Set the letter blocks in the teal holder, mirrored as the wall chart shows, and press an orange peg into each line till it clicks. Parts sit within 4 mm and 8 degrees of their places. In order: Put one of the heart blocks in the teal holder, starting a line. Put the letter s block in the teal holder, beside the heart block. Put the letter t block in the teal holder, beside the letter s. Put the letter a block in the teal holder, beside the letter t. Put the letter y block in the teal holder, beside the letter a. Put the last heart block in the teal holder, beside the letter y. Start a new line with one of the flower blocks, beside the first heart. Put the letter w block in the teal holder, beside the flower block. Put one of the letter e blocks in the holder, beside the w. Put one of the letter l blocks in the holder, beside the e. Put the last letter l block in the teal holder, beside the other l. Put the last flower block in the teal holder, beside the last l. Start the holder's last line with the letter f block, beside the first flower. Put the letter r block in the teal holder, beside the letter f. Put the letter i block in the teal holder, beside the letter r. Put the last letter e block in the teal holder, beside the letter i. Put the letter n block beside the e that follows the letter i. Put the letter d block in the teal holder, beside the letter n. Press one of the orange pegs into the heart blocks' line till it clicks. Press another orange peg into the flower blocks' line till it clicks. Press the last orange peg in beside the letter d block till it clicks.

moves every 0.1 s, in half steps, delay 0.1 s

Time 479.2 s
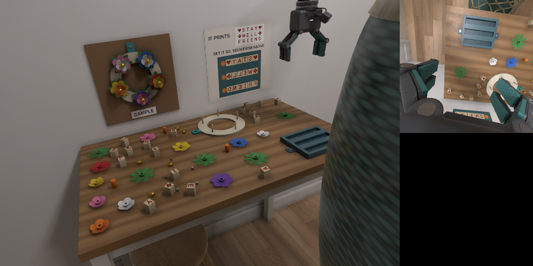C528 R582550465500600500402500479112e671437406

hold
B496500505
B487500518
R497498497 B475499535
B464498551
R495496494 B457498561
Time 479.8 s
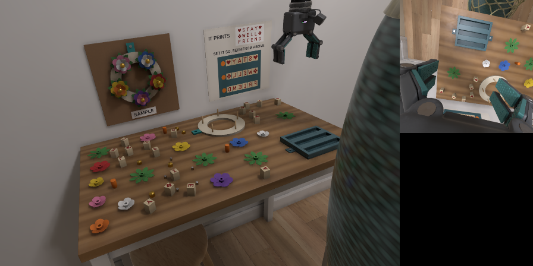C528 R569550455500600500405500470112e664437405

R497498497 B453497565
B454497565
B458498558
B467498545
B477499530
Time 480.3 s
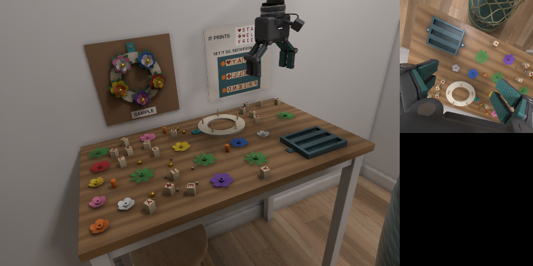C528 R543549426500600500414500449112e646437399

B489500512
R504502505
hold
R500500500
hold
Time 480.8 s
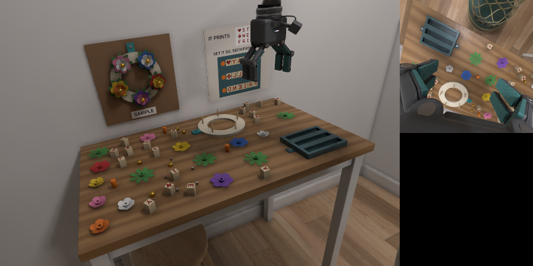C528 R542550423500600500415500448112e646437397

hold
hold
R503506519500512500460
R504512536500526500460
R507522555500540500460
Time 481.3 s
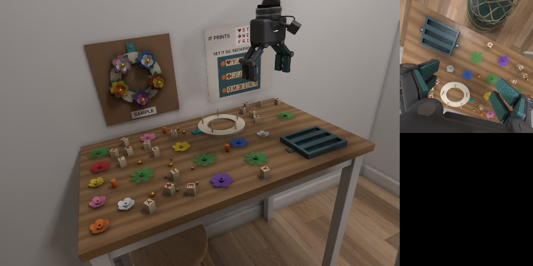C528 R542551427500600500410500456091e645437397

R511528569500548500460e476504509
R513536583500556500462e472510516
R514542595500564500500e462512517
R515548599502572499500e454514517
R516552596502576499500e449516520
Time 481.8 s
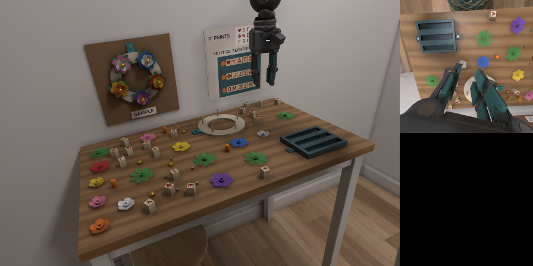C528 R546563453500600499401500517031e636440402

R516556591502576499500e444518521
R516560588503578500500e441522520
R514566579503578500500e440526522
R514568569503576500500e438530523
R511568553502572499500e437528519
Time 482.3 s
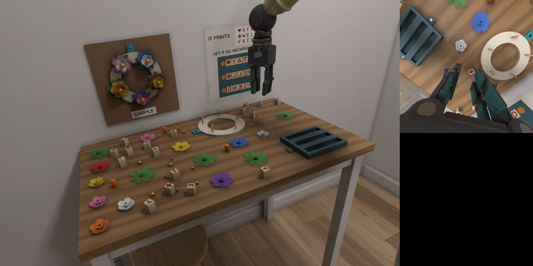C528 R550580474500600499437501578032e620447408

R508566538502568499500e439526515
R505558519503562500500e445520507
R504548507503554500500e453514500
R502536499500544500500
R500524497500532500500
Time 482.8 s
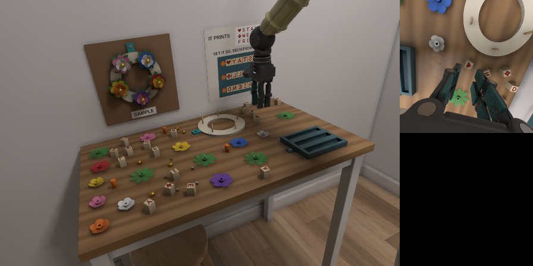C528 R551593478500600499482501598031e607453410

R500514497501518502500
R500508497
hold
hold
hold
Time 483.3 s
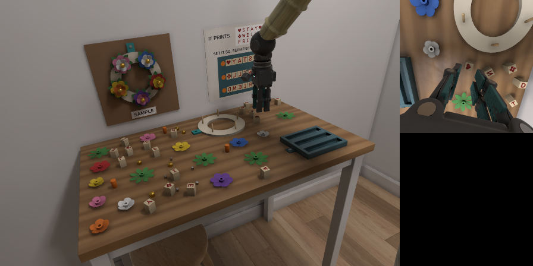C528 R551595478499600500487500599032e605453410

hold
hold
R500500500
hold
R502500499
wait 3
R501508502
R503518503
R501518504
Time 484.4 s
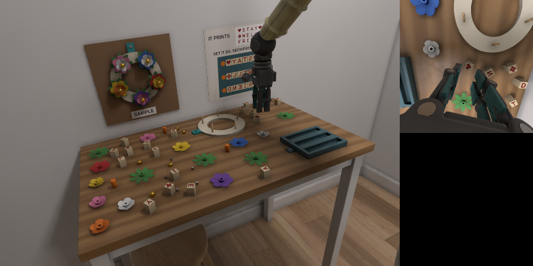C528 R552596478499600500487500599031e605454411

R498514501
R499518498502498499500
R500526497
R500526500500500500500
R500522500
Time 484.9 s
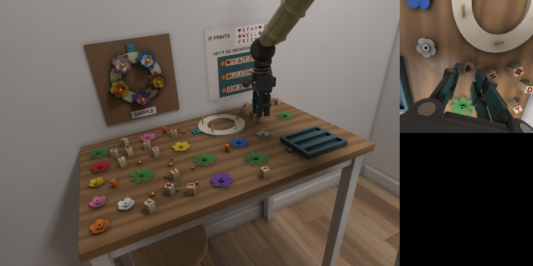C528 R552602478500600500486500599031e602457413

R500514500
R499510498
hold
hold
hold
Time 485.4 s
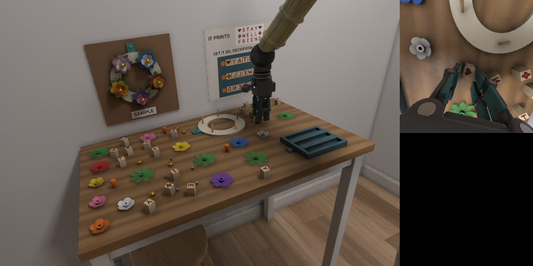C528 R552605478500600500486500599032e601458414

R502500499500500500479
hold
R500500500
hold
R500496500e505500503
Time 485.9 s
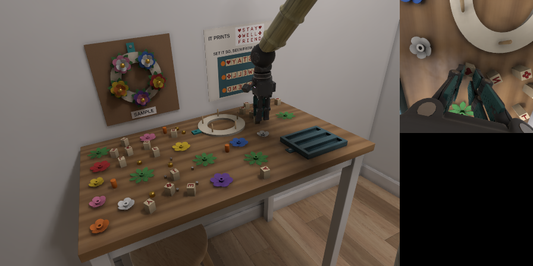C528 R552605478500600500486500599019e602459414

R500482500e510492497
R500466500500498500500e512482490
R500454497499492498500e517476486
R503450497500484500500e525476487
R515458493500470500500e541478489
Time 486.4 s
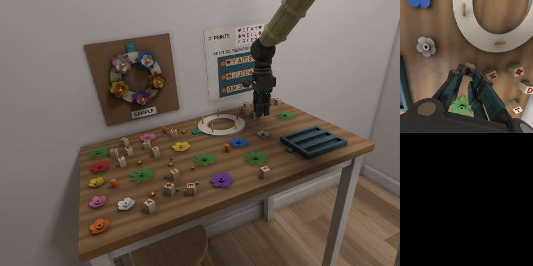C528 R552596478500600500480500598019e606454411

R528466487500458500500e556480495
R536474480500448500500e565482500
R539482478500440500500e574488504
R542490475499432498500e577496508
R541494474499426498500e580502508
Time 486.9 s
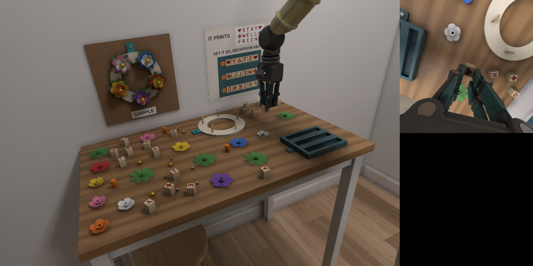C528 R561590474500600501440499580019e624450411

R539498472500418500500
R538498471500416500500
R534498469499412498500e586516512
R534500466499408498500
R533500467498406501500
